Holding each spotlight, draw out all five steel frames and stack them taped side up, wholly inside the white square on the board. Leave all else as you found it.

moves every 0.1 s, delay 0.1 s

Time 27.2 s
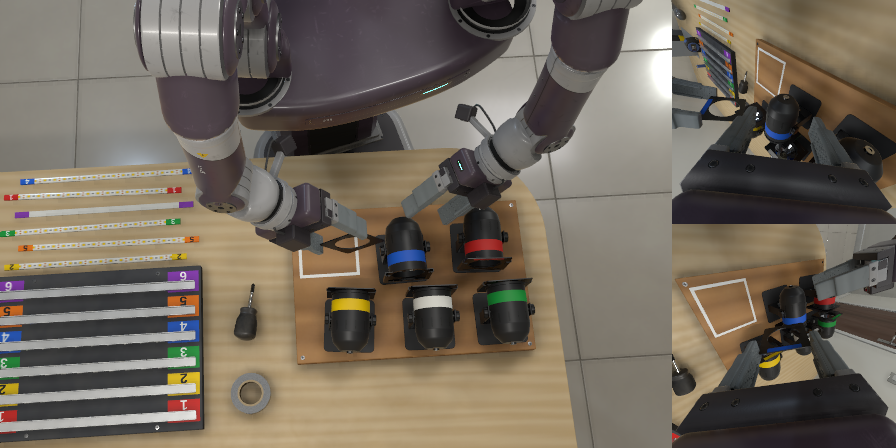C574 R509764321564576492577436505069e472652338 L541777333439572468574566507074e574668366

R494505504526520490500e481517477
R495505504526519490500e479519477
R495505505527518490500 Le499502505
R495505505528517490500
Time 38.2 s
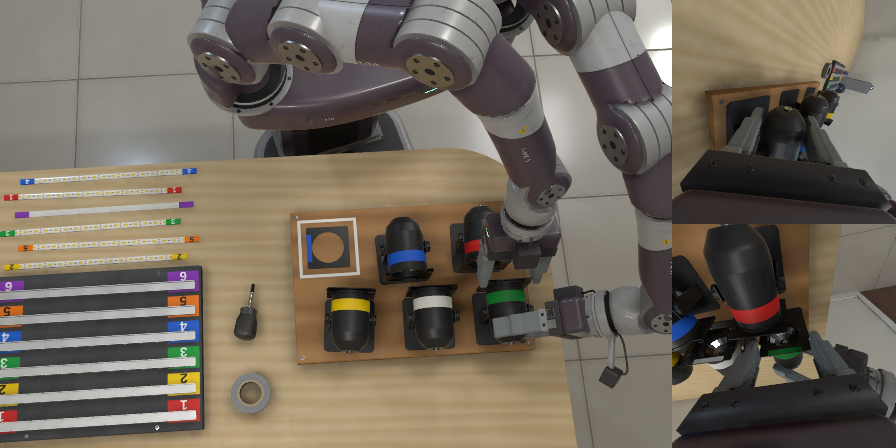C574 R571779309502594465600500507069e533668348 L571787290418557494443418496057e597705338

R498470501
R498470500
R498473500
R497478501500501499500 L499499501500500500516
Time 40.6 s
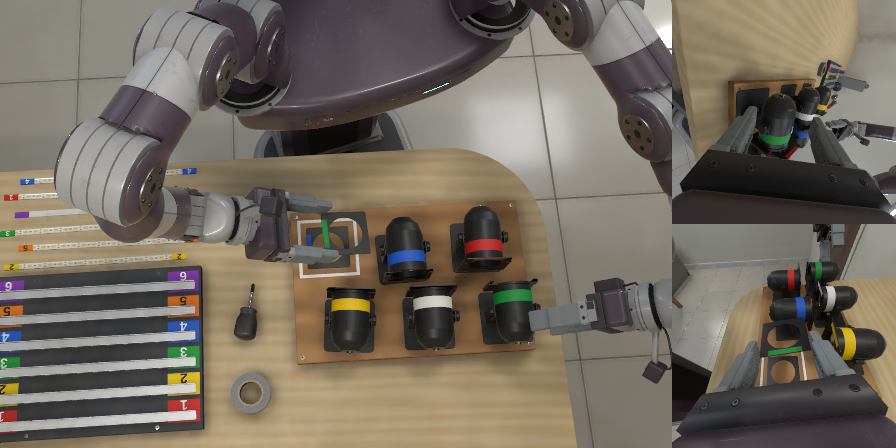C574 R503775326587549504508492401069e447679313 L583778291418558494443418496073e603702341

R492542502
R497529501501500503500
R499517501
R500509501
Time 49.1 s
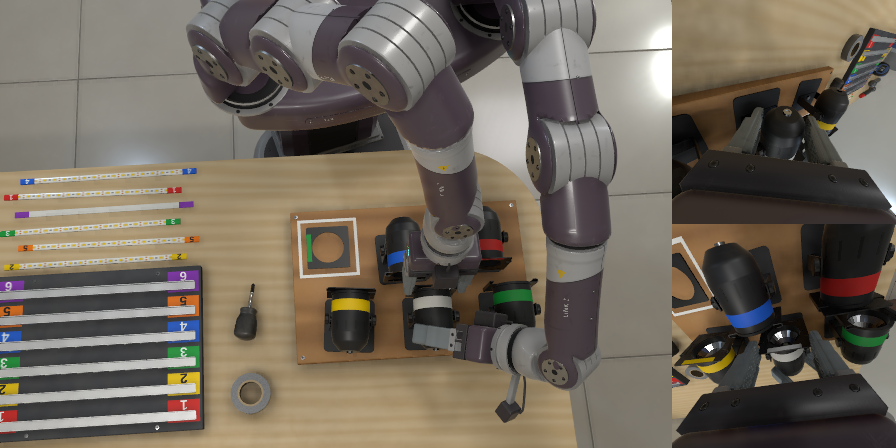C574 R543780306501598480600500503069e520660338 L542787288434571523426432498057e574705330

R499475501
R498471502
R498470501
R499473500
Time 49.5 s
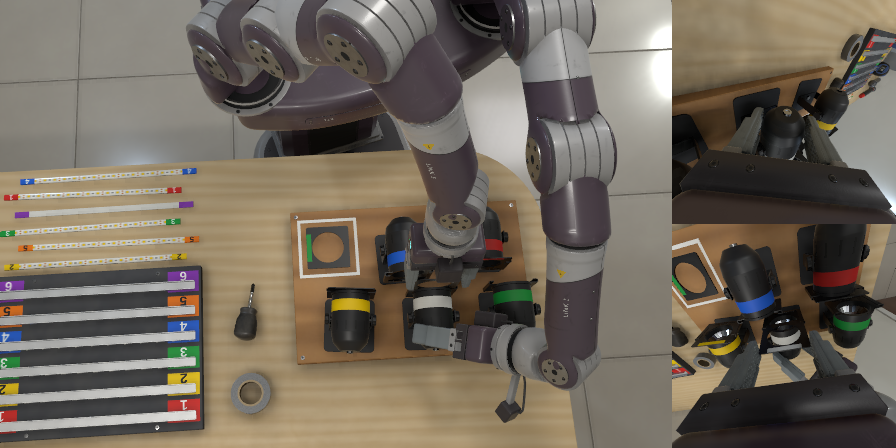C574 R543769306501598479600500503069e515654343 L542787288434571523426432498057e574705330

R499478501499500499500 L499500501500500499517
R494480502496501494500
R487481504494502489500
R479488508497505484500
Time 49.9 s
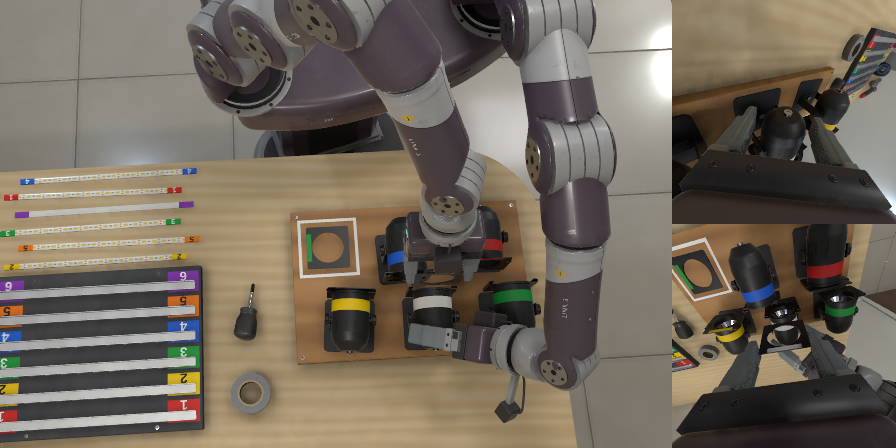C574 R542759306507597475600493502069e508648348 L542788288434572523426433498074e574705330

R475496510500507481500
R478501508502507484500 L501497500
R484504508505507490500 L503496499
R488504508507506493500e492500493 L504495499
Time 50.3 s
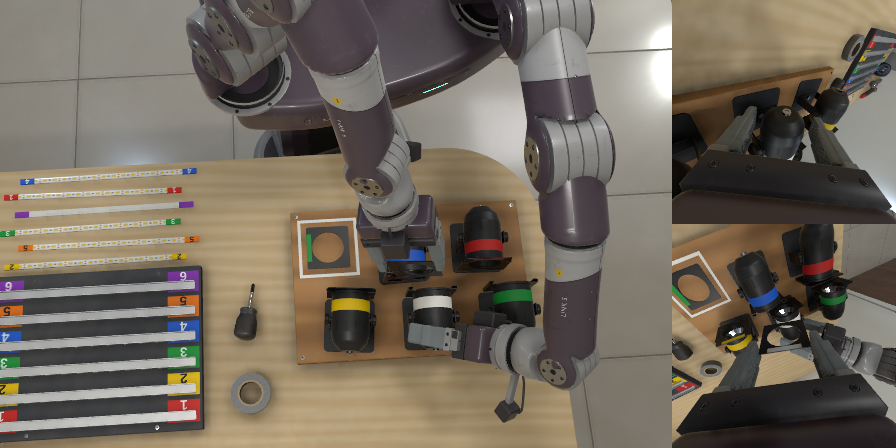C574 R532757310528592473595470493069e496642351 L542787288435572523426433498074e574704330

R488503507507506492500e487503498 L504496500
R485506509506507492500 L503495501
R481506510510511489500 L510485497
R476511512517515486500 L519479494
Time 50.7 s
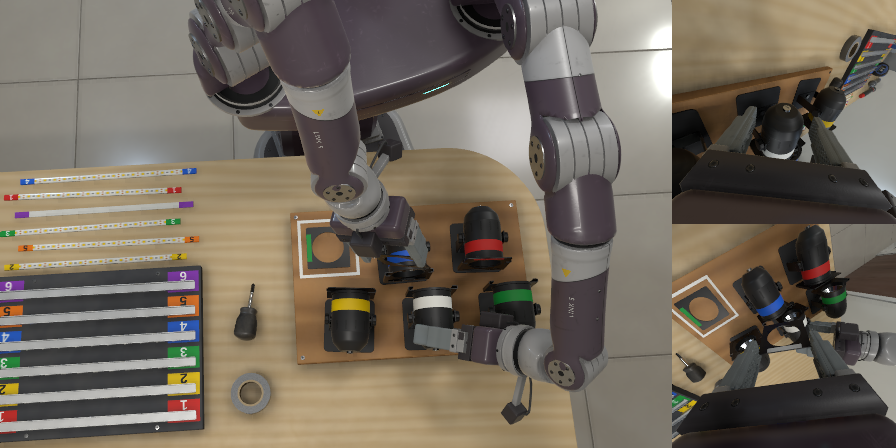C574 R527759313537591480589459479069e492642349 L544785288434572523426433498074e575703330

R474513513521518485500 L519479494
R476513513522519486500 L514484496
R478513513522518487500 L507490498
R480513512523518487500
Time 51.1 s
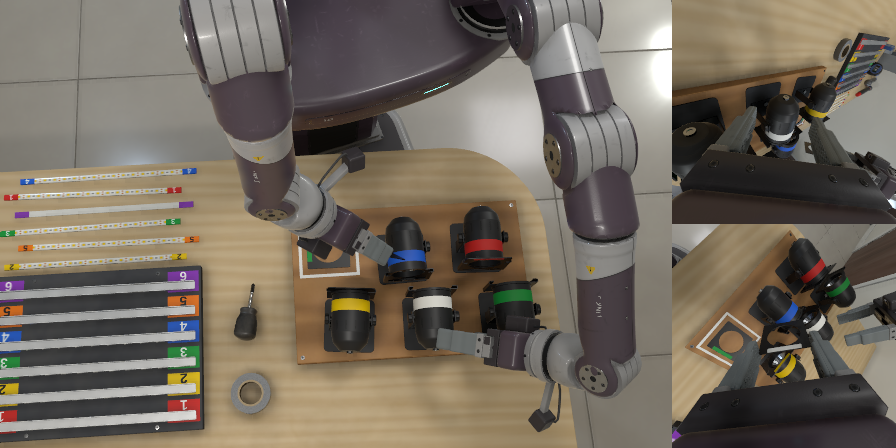C574 R516765318554584495568453443069e484646337 L552777285434572523426433498074e579701331

R482513510523517486500
R483513509523516485500
R484513509523515485500
R485514508523515484500
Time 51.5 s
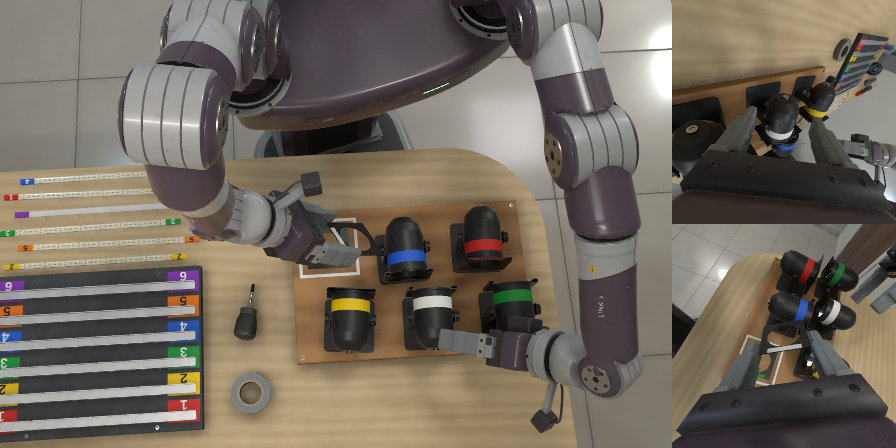C574 R509770322572569506540466415069e469658321 L552777285435572523426433498074e579701331

R484518508523514483500
R483523508522514483500
R484532507518513487500
R487540506513511492500
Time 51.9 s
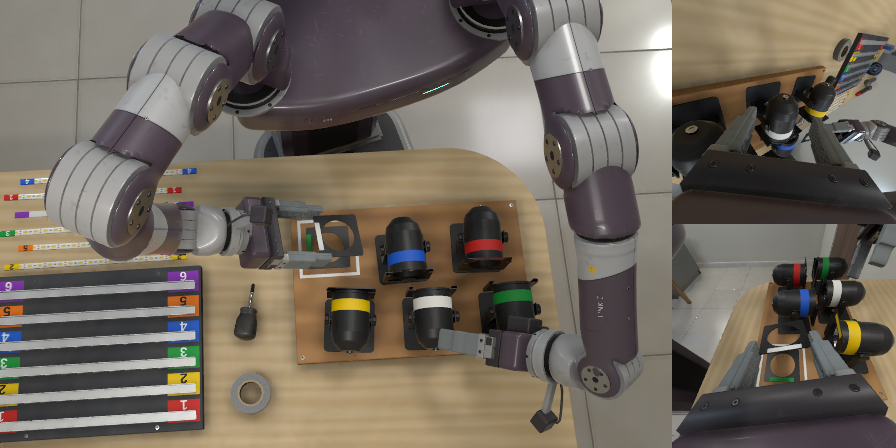C574 R501779325589545509514491401069e447681310 L552777285435572523426433498074e579701331

R492535504508507497500
R498525502504503500500
R501515501
R501508501
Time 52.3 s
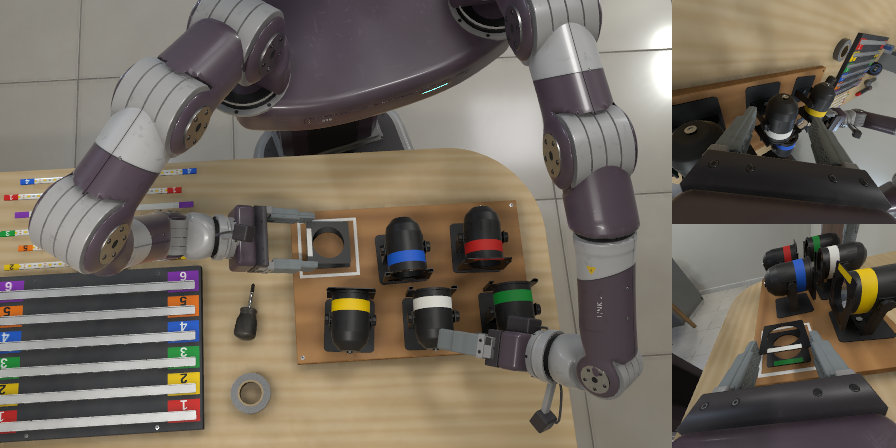C574 R498793327592539506505501400069e436702308 L552777285435572523426433498074e579701331

R500503501
Re504500507
Re504499507
Re504499507
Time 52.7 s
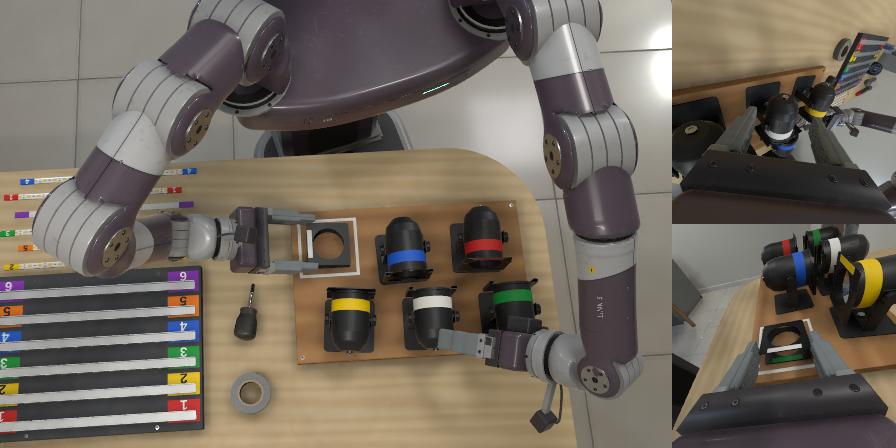C574 R498794327592540505505501400069e436704308 L552777285435572523426433498074e579701331

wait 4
R501499501
hold
R501499501
hold
hold
R500503501499500499500
R500506501
R500505501
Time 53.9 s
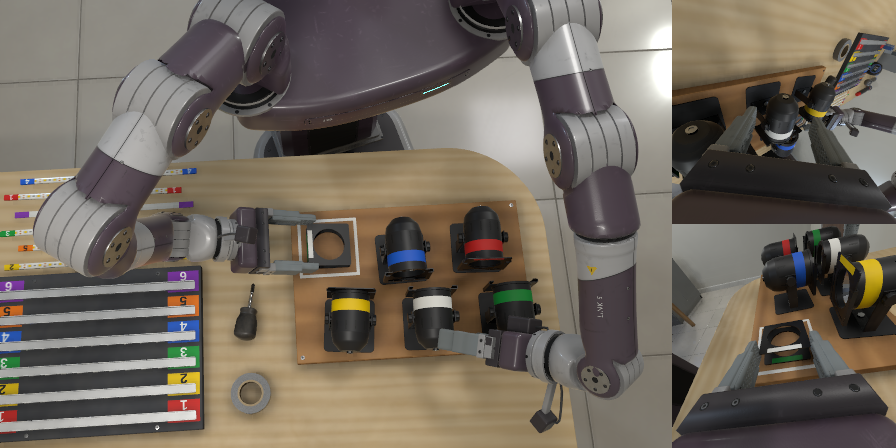C574 R499795327592539505505501400069e436705308 L552777285435572523426433498074e579701331

R500502501500500500510
R501500501500500500507
R501498501
R502489502499499501500 L501496501
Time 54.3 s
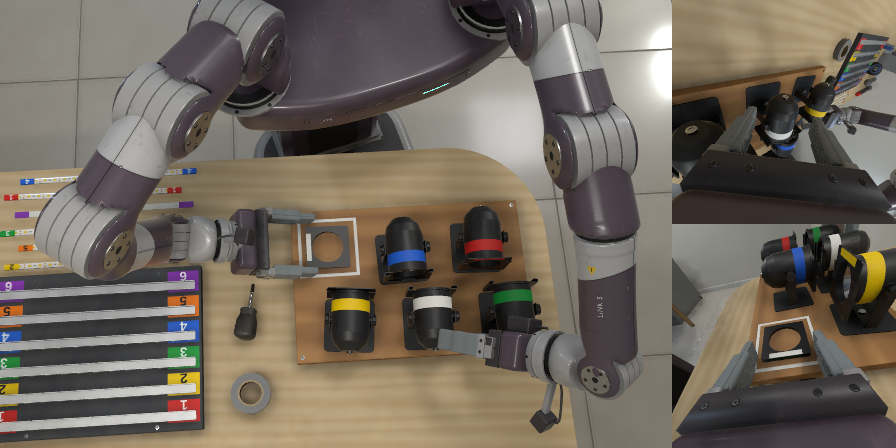C574 R499797327592539505505501400076e435707308 L552777285435572523426433498074e579701331

R503479501497497502500 L500492501499500500500
R507467500492494506500 L496487501
R510461498486490512500 L492485500
R509467497481487517500 L488485499
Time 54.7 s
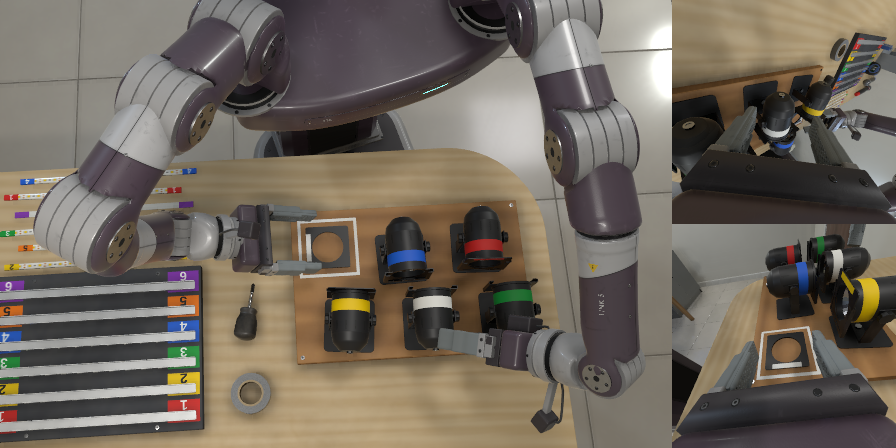C574 R500788326590544507510495401076e440695308 L551774285435572522426433498074e578698331

R507476496478485519508 L484487499
R505482495477484519500 L482490498
R505484494476483519500 L481492498500501500500
R506485493476483519500 L481494498
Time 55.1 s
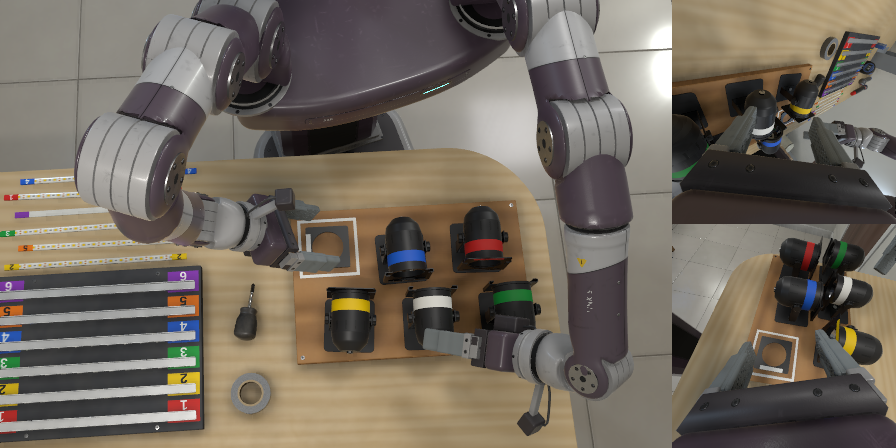C574 R503777324572569507535472411084e459668315 L544768283435572523426433498074e575695331

R506486492477482518500 L481495499499501500500
R506486492477481517500 L480497499499501500500
R507485490477480517500 L480499499500501500500
R508485489478480518500 L480501499500501500500
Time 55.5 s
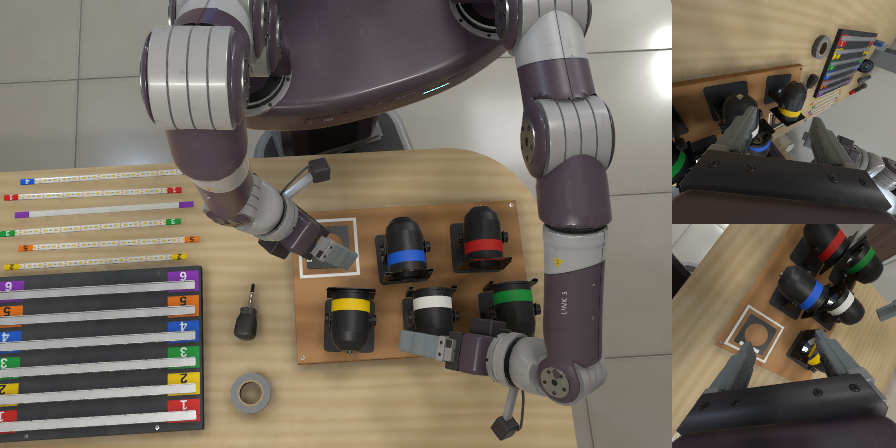C574 R505771320549587495567459438084e476651330 L536767282435573524425433500074e570695331

R509486488480480519500 L481503499500501500500
R510487486482479521500 L482506500500501501500
R511489485485480522500 L483509501500502501500
R511495486492483522500 L487511501
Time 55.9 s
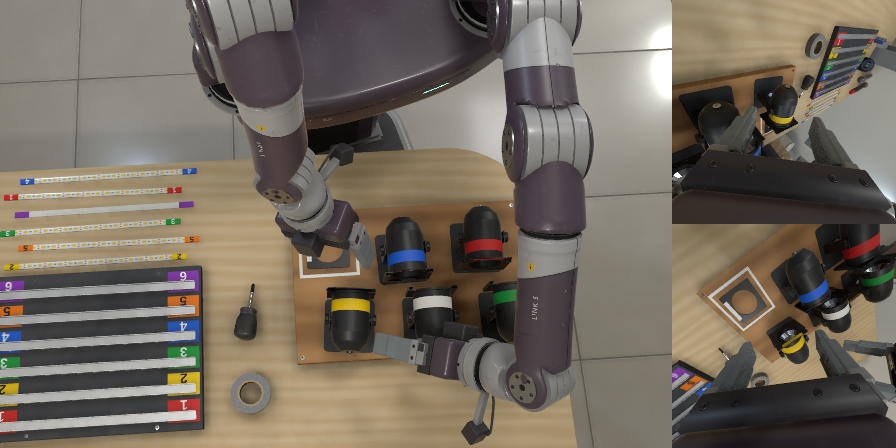C574 R509766314526594479592469475084e486645347 L527769282436572525426433501074e565698330

R509500487498487521500 L491512502500501500500
R507507489501492515500 L494510502500501500500
R504512494503497508500 L497507502
R501509498 L499503502500500500500
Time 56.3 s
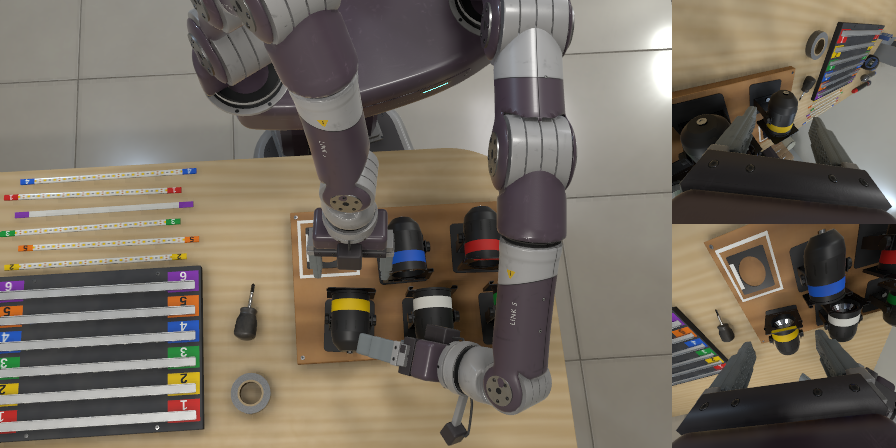C574 R513766308502597477600497496084e495646347 L523774282436572527426433502074e562702329

hold
hold
R500499501500500500500 L500499502
hold
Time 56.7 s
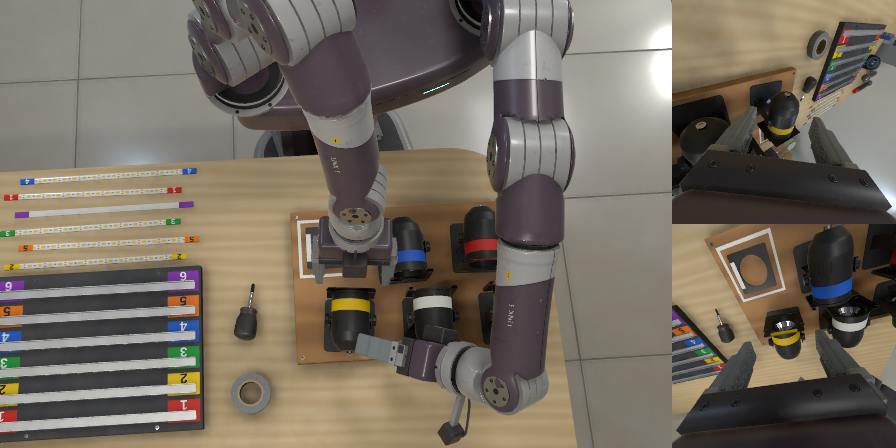C574 R513768308500598479600499497084e497648344 L522774282436572527426433502074e562703329

hold
hold
R500499502
L499499502
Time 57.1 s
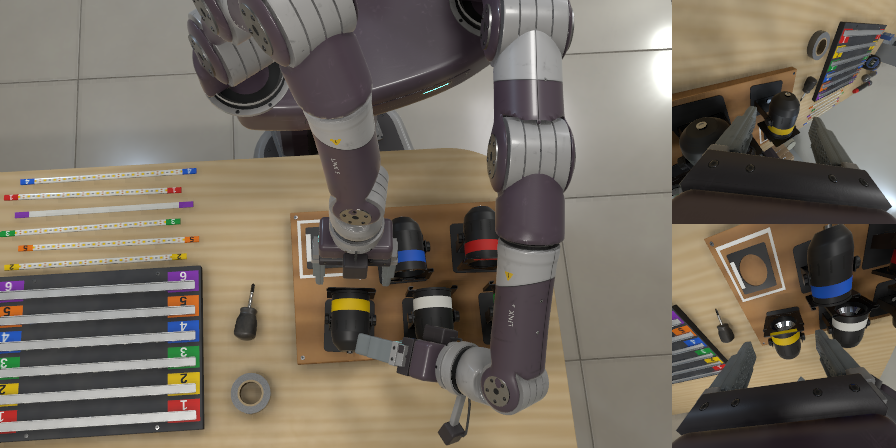C574 R513769307500598479600500497084e497648344 L522775282436572527426433502074e562702329

R500507500 L492507504
R500517498 L482517508
R500521497 L477523510
R499520497500500500500 L477523510
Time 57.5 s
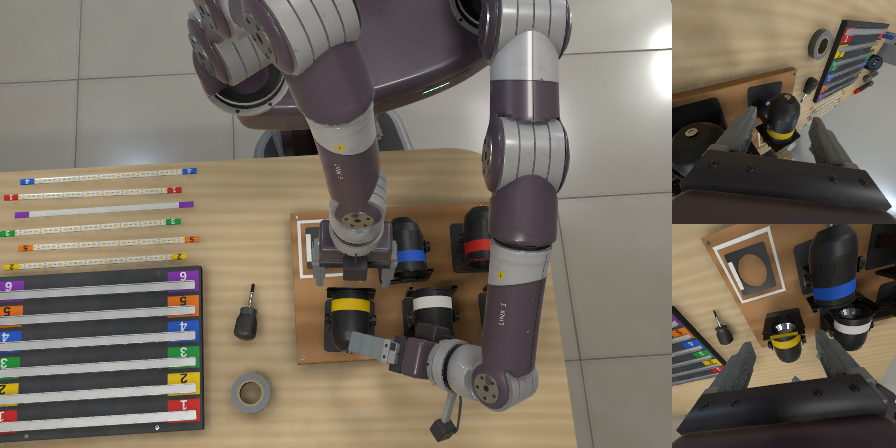C574 R513772307500598479600500497084e498651342 L519778284436572527426433502074e560704329

R499516499 L483518508
R500510499 L489511506
R501504500 L494505504
R501501501500500500474 L498502502499500500472
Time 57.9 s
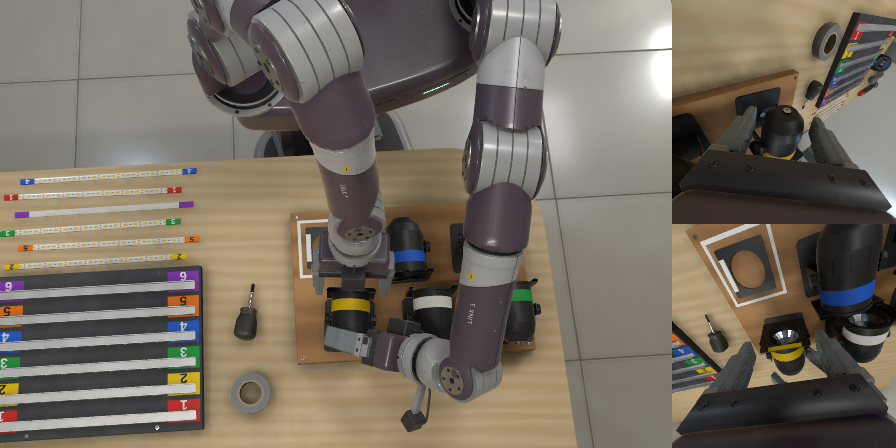C574 R512780306500598480600500497084e499658339 L511786287436572528426433502074e555708329

hold
R500500501 L500500502
hold
hold
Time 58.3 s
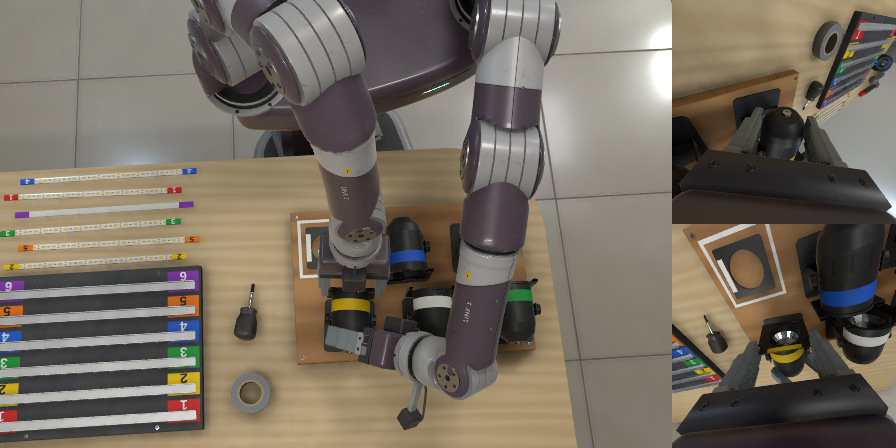C574 R513780306500598480600500497069e499658339 L510787287436572527426433503057e555708329

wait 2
R500496501
R500491501
R500483501
R500475501
R500471501
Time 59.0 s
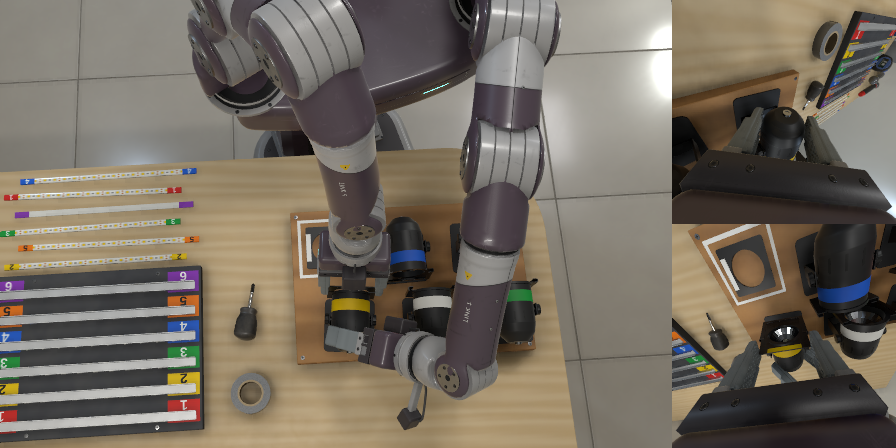C574 R513776306500598479600500497069e499655340 L510787287436572527426433503057e555708329

R499470501
R499476502
R498483503500501500500 L500500501500500500517
R496489504498503500500
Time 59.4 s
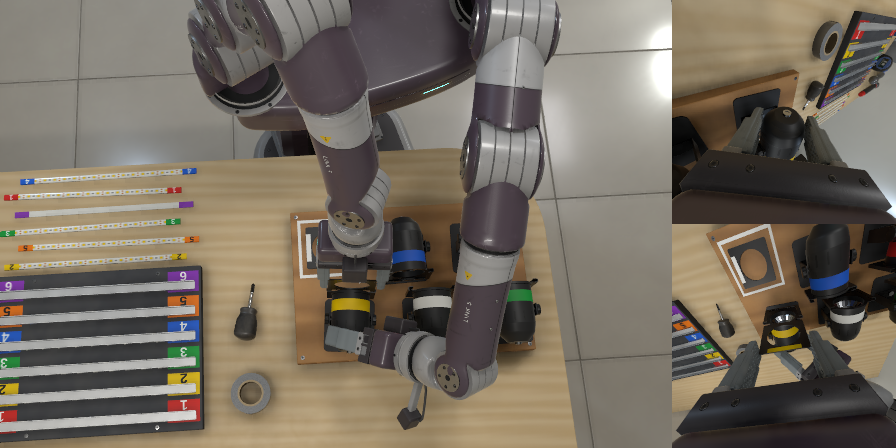C574 R512764305500598479600500497069e495645344 L510787287436572527426433503057e555708329

R494494506497506498500
R494497507496508495500 L500498501
R493499508496509491500 L501498501
R492502510498512486500 L504495500
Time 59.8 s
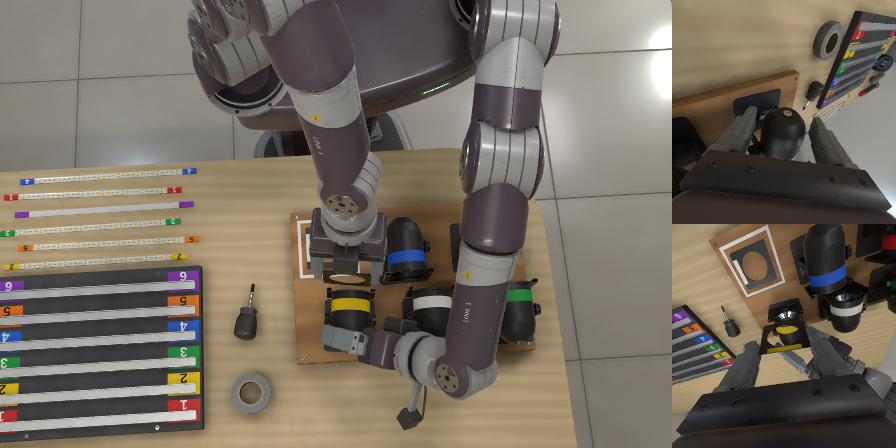C574 R510761307502597475599496489069e492643349 L510787287436572527426433503074e555708329

R492505513501515482500 L508490498
R491508514506517479500 L515481494
R491510514510519478500 L521476492
R492511513513520478500e485506473 L519479493
